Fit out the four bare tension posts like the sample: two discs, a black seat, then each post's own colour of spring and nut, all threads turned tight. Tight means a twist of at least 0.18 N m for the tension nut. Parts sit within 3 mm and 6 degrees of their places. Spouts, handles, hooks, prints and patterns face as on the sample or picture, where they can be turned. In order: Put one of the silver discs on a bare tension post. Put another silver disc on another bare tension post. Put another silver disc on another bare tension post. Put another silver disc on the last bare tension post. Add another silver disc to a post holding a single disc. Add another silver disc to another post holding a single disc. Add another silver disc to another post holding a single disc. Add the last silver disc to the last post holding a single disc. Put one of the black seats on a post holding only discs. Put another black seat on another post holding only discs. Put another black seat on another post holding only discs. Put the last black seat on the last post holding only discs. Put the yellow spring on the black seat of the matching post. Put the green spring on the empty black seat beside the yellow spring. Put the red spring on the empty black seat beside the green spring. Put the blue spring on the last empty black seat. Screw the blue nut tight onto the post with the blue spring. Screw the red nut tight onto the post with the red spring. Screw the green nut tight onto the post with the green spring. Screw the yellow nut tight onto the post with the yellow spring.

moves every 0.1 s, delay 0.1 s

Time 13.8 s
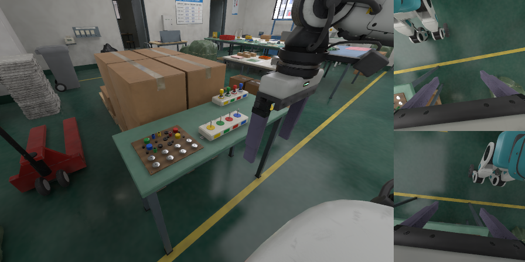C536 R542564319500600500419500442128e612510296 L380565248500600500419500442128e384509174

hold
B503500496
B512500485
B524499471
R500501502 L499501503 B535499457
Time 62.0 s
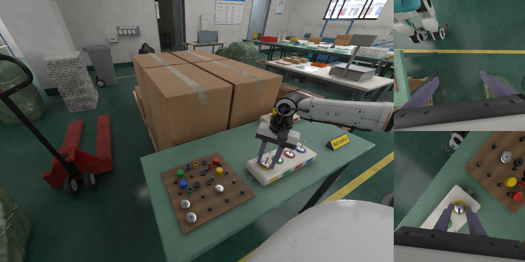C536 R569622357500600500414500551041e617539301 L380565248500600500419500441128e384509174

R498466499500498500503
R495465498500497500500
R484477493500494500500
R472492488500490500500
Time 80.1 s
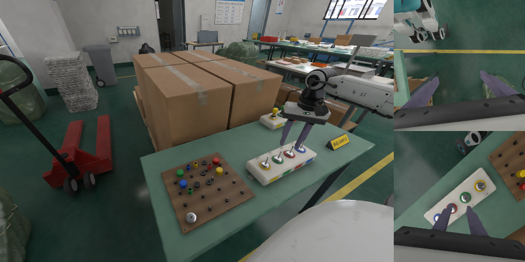C536 R590605366500600500407500537044e619538297 L380565248500600500419500441128e384509174

R453502471499504501500
R452502472499504501500
R452502472499504501500
R453503472499504501500
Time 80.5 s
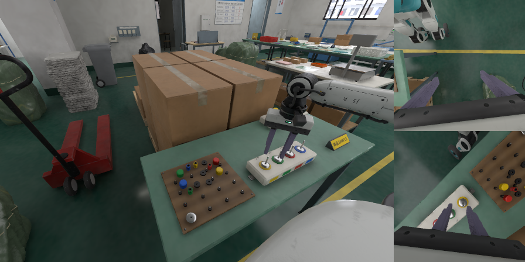C536 R569606354501600501409500542044e619537297 L380565248500600500419500441128e384509174

R453506472499504501500
R453509472499504501500
R454510473500504501500
R454509473500504500500
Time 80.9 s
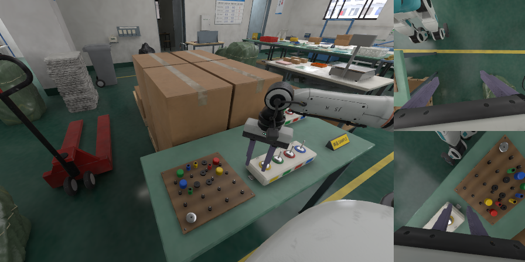C536 R549609341500600500412500548044e615539303 L380565248500600500419500441128e384509174

R454509472499504500500
R454510473499504501500e473509530
R454510473500505501500
R454509473500505501500
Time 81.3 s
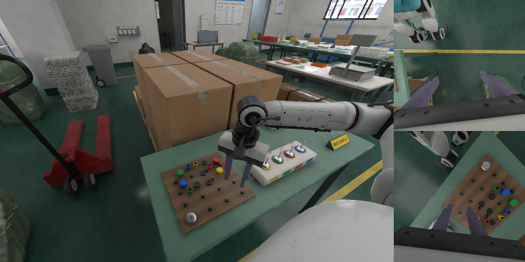C536 R528613329500600500415500553044e604544316 L380565248500600500419500442128e384510174

R455511472500504500500
R455510473500504500500
R454510473500504501500
R456510474500504501500e450512518
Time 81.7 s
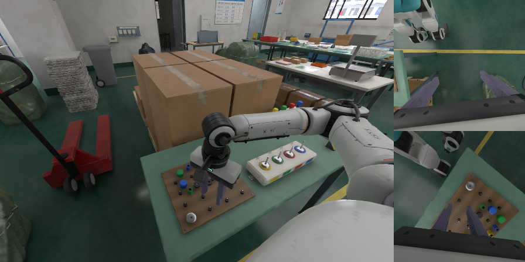C536 R508618316501600501419500559044e584550329 L380565248500600500419500441128e384509174

R465512479499504501500
R476512486499504501500
R489508493
R497502498
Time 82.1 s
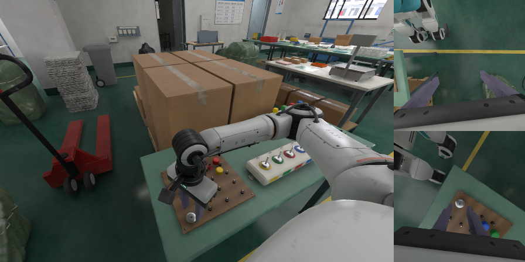C536 R495622308500600500423501563044e566555334 L380565248500600500419500441128e384509174

hold
R500500500500500500500
hold
R500502500
R500512500
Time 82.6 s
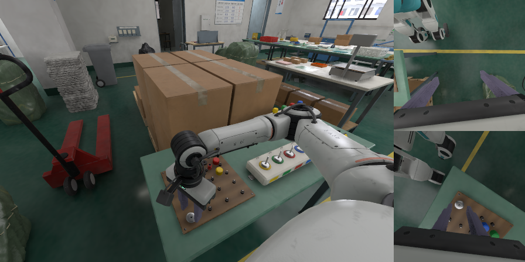C536 R494623308500600500423500563044e565556334 L380565248500600500419500442128e384509174

R500521500
R500519501
R500512500
R500505500
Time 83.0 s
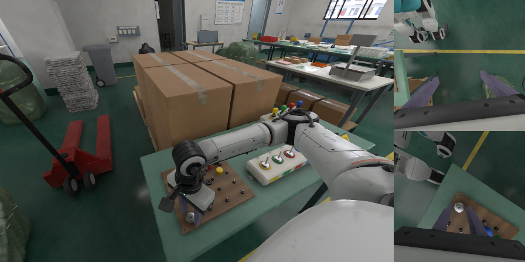C536 R494630308500600500423500563044e565559333 L380565248500600500419500441128e384509174

hold
hold
hold
R500500500500500500485
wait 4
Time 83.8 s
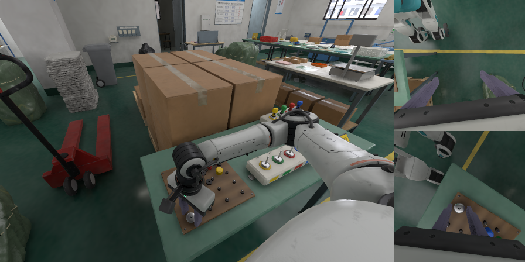C536 R494631308500600500423500563044e565559333 L380565248500600500419500441128e384509174

hold
R500500500500500500494
hold
R500492500
R500478500
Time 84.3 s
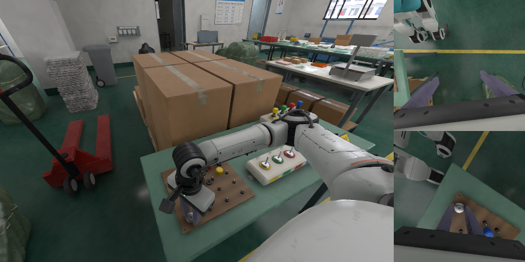C536 R495630308500600500423500563032e565559333 L380565248500600500419500441128e384509174

R506471503
R517473509
R529479517
R540486523
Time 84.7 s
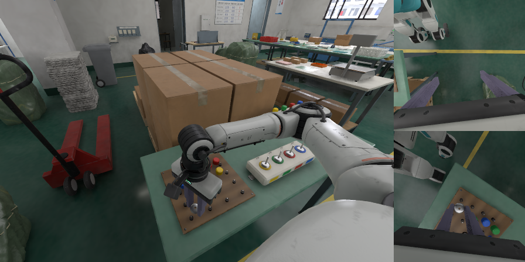C536 R500619311500600500423500563032e569554333 L380565248500600500419500442128e384509174

R545490526
R547491527
R547491527
R547491528
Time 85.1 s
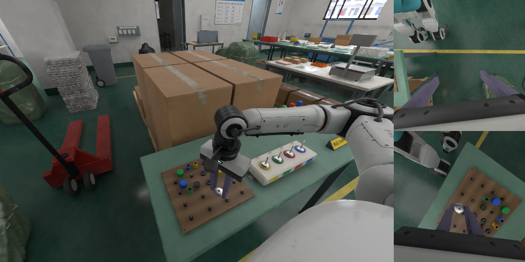C536 R519614323500600500423500563032e592548325 L380565248500600500419500442128e384509174

R547492528
R547492527
R546491527
R546491527
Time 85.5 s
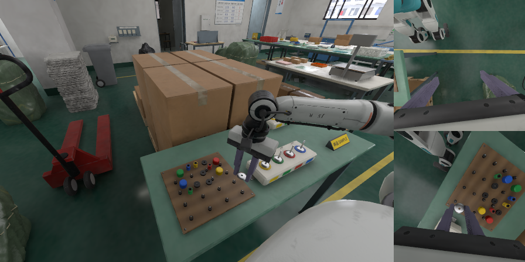C536 R540610335500600499423500563032e609542311 L380565248500600500419500441128e384509174

R547491527
R547492528
R547494528
R547497528e509498486
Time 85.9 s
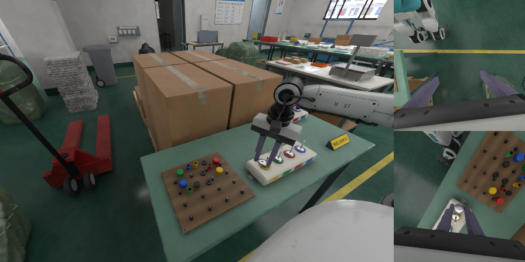C536 R561606348500600499423500563032e618538300 L380565248500600500419500441128e384509174

R547499528e506501490
R547500528
R547501527
R547501527
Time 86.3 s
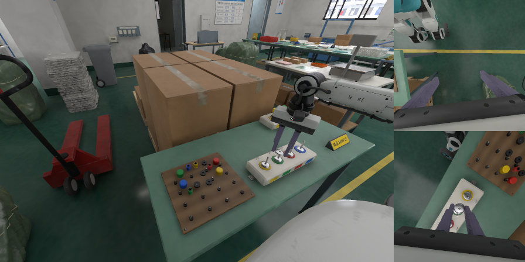C536 R582606360499600499423500563032e620537296 L380565248500600500419500441128e384510174

R547500528
R547500528
R547500528
R547500529501500499500
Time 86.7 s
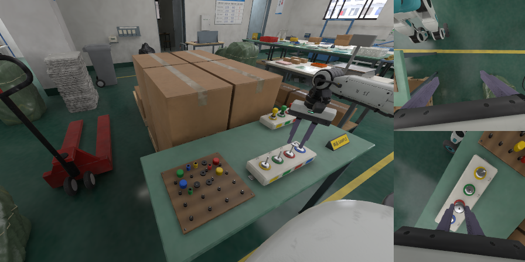C536 R603606372499600499423500564032e618538298 L380565248500600500419500441128e384510174

R539504524
R526510517
R514510510
R505506504
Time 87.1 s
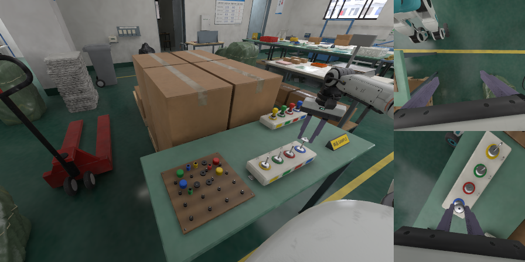C536 R618609381500600499423500564032e613540306 L380565248500600500419500441128e384510174

hold
hold
R500500500
R500501500
R500503500
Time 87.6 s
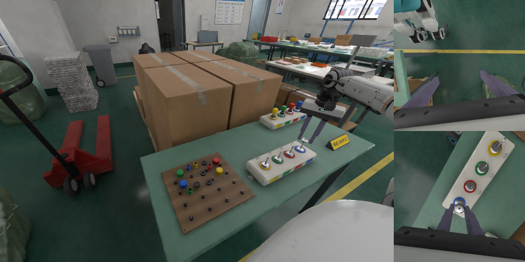C536 R618610382500600500423500563032e613540307 L380565248500600500419500441128e384509174

R500505500
R500505500
R500504500
R500503500
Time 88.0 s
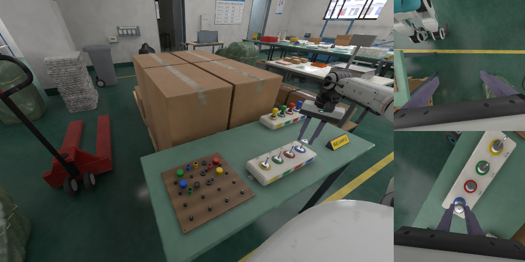C536 R618611382500600500423500563032e613541307 L380565248500600500419500441128e384509174

R500501500
hold
hold
R500508500
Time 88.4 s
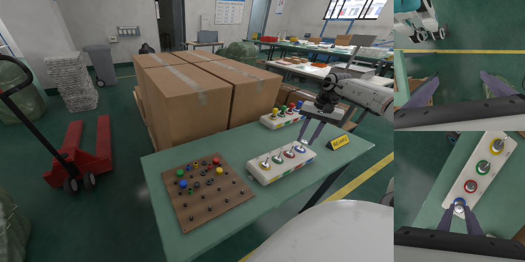C536 R618612382500600500423500563032e613541307 L380565248500600500419500441128e384509174

R500516500
R499520500
R500518500
R500512500
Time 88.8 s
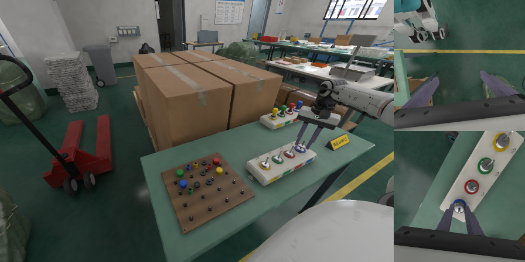C536 R618619382500600500423500563032e612541308 L380565248500600500419500442128e384509174

R500507501500500500510
R500503500500500500508
hold
hold
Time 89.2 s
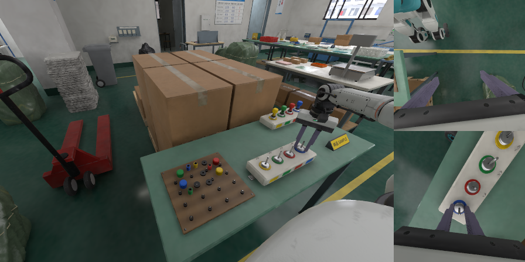C536 R618622382500600500423500564032e612542308 L380565248500600500419500441128e384510174

hold
hold
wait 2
R500485500
R499470500500500500493
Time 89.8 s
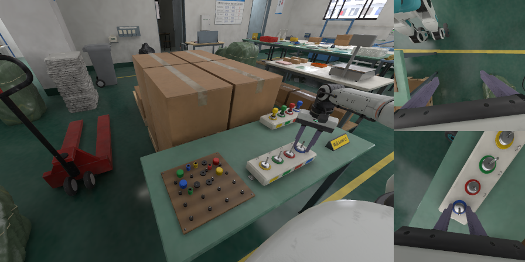C536 R618621382500600500423500563040e612542308 L380565248500600500419500441128e384510174

R496463499
R490465496
R474478491
R459493486
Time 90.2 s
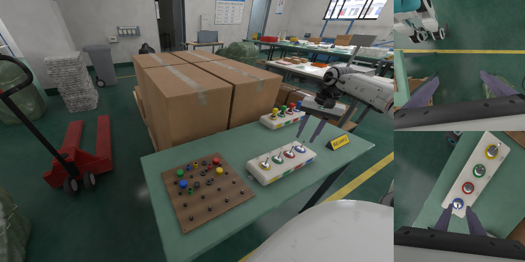C536 R615606381500600500423500564034e613540306 L380565248500600500419500441128e384509174

R451500482
R449501481e506500492
R447501481e503502497
R447502481e499502501
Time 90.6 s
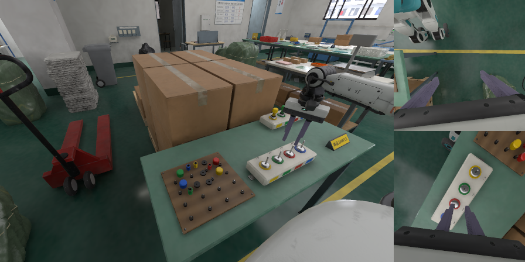C536 R593605373501600501423501564033e617538301 L380565248500600500419500441128e384509174

R447502482
R447502482
R447501482
R448502481
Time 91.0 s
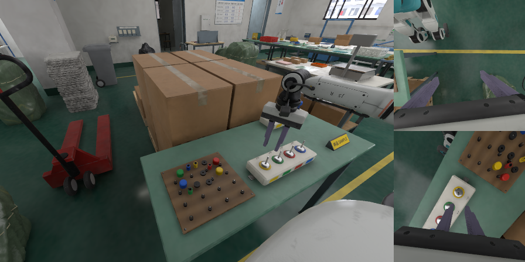C536 R570606364501600500423501564033e615539303 L380565248500600500419500441128e384509174

R449506481
R449511482
R449514483
R450515483e479506523
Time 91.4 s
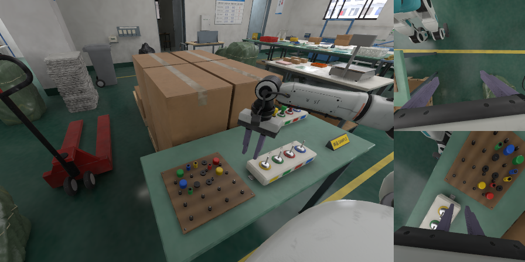C536 R547609356501600500423501564033e609542311 L380565248500600500419500441128e384509174

R451515482
R450514482
R450516482
R452515483
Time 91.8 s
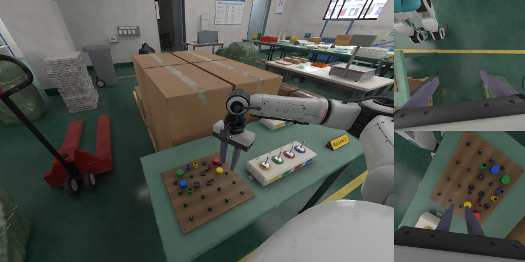C536 R525616348501600500423501564033e598546321 L380565248500600500419500441128e384510174

R463515487
R476515491
R488509496
R496503499
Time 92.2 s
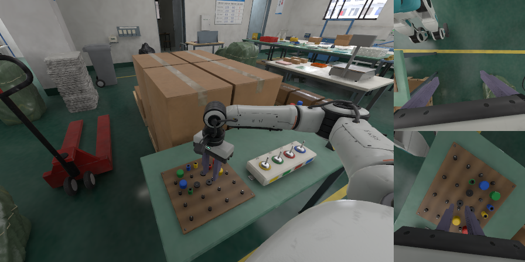C536 R511623342501600500423501564033e585551328 L380565248500600500419500441128e384510174

hold
hold
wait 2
R501515500
R501528500
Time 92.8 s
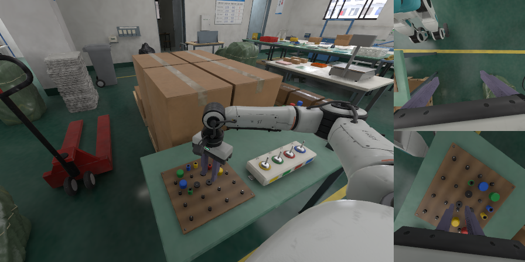C536 R510623342500600500423500564033e584552329 L380565248500600500419500442128e384510174

R500524500
R500512500
R500505500
hold
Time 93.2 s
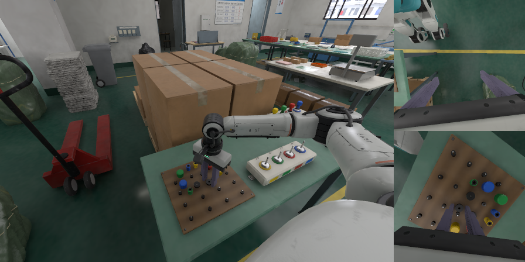C536 R511632342500600500423500564033e584555328 L380565248500600500419500441128e384510174

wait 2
R500499500500500500486
hold
R500500500
hold
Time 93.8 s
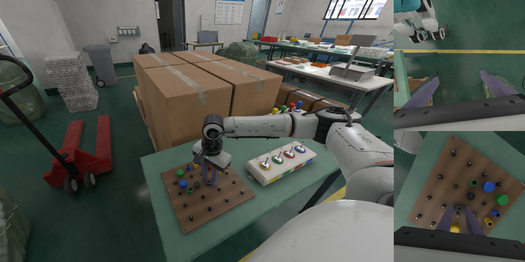C536 R511632342500600500423500564033e584555328 L380565248500600500419500441128e384510174

hold
hold
hold
R500500500500500500493
R500494500500500500504
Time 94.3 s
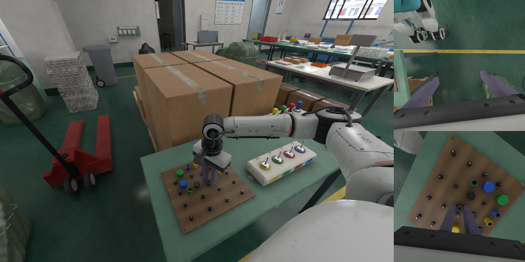C536 R511632342500600500423500564024e584555328 L380565248500600500419500441128e384510174

R500482500
R503472500e505487500
R509467502
R521470505
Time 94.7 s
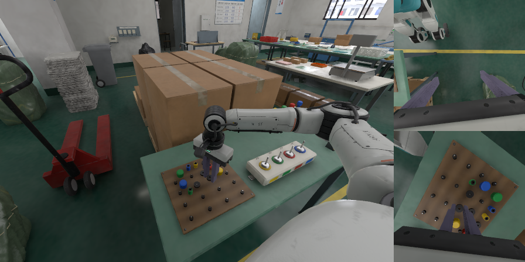C536 R512623342500600500423500564024e585552328 L380565248500600500419500441128e384510174

R534479508
R543485510
R546487511
R547487512
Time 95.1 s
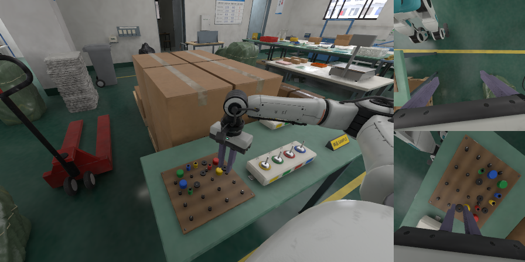C536 R527614346500600500423500563024e596546322 L380565248500600500419500442128e384510174

R547487511
R547487511
R547488511
R546490512
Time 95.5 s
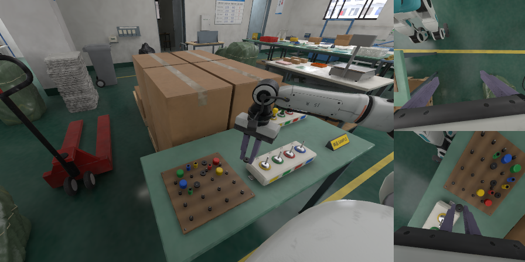C536 R548608352500600500423500563024e609542311 L380565248500600500419500441128e384510174

R546494512
R540501510
R527509506
R514510503
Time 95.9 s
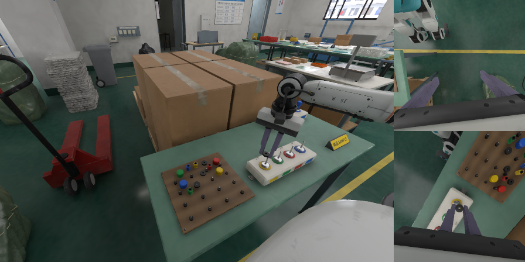C536 R567607356500600500423500564024e617538301 L380565248500600500419500441128e384510174

R505505501
hold
R500500500
hold
R500501500
R499503500
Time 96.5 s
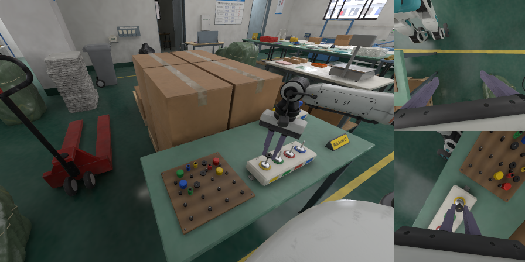C536 R569609357500600500423500564024e618538300 L380565248500600500419500441128e384510174

R500505500
R500506500
R500505500
hold
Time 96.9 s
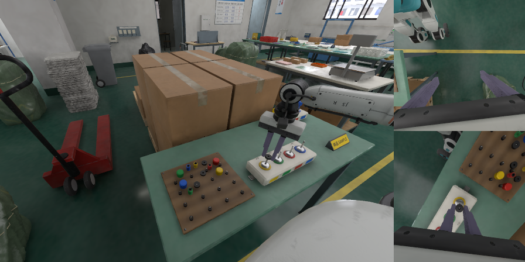C536 R569611357500600500423500564024e618538300 L380565248500600500419500441128e384510174

hold
hold
R500508500
R500515500
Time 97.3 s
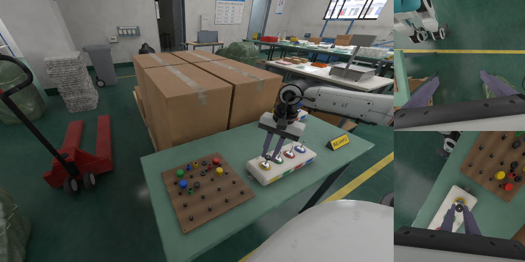C536 R569612357500600500423500564024e617538300 L380565248500600500419500441128e384510174

R500517500
R500516500
R500511500
R500506500500500500510
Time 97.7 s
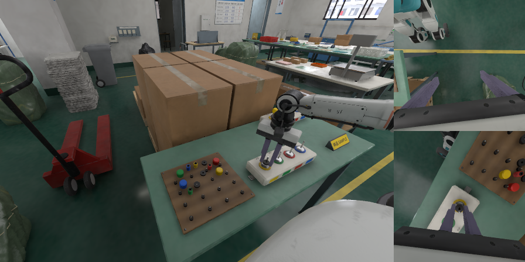C536 R569619357500600500423501563024e617538301 L380565248500600500419500441128e384510174

R500502500500500500508
hold
hold
hold
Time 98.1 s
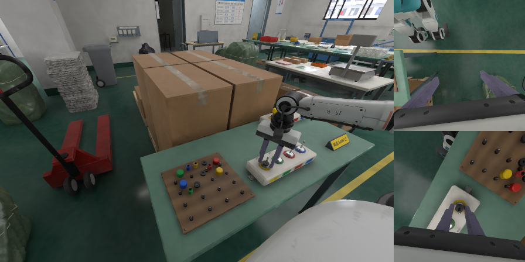C536 R569620357500600500423500563034e617538301 L380565248500600500419500441128e384510174

R500500500
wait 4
R500486500
R499472500500500500503
R495467500
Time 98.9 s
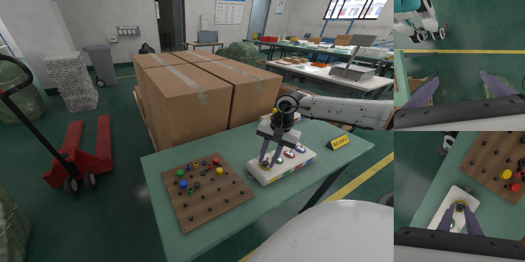C536 R569618357500600500423500563032e617538301 L380565248500600500419500441128e384510174

R488470499
R472484499
R457499498
R451509498
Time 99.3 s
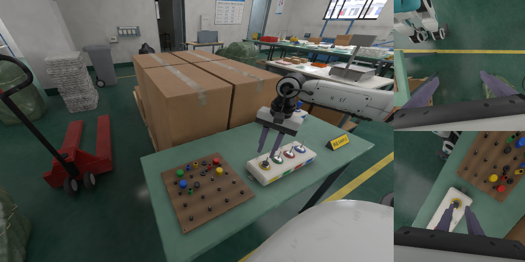C536 R562606357500600500423500564035e615539303 L380565248500600500419500441128e384510174

R449512498
R448514497e472509529 Le500500501
R448514498
R448513499
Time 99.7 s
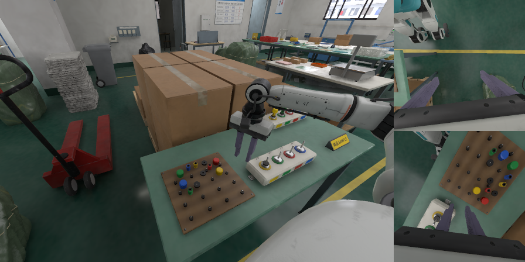C536 R540611355501600500423501564035e604544316 L380565248500600500419500441128e384509174

R449515497
R449515497
R451514498
R462515498
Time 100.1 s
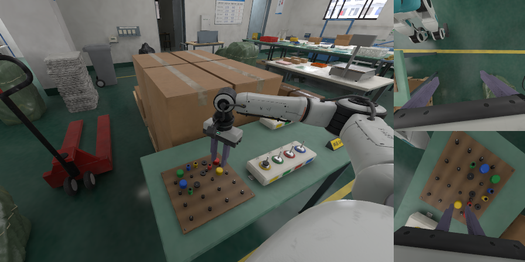C536 R517617354501600500423501564035e587549328 L380565248500600500419500441128e384509174

R475514499
R488509499
hold
hold
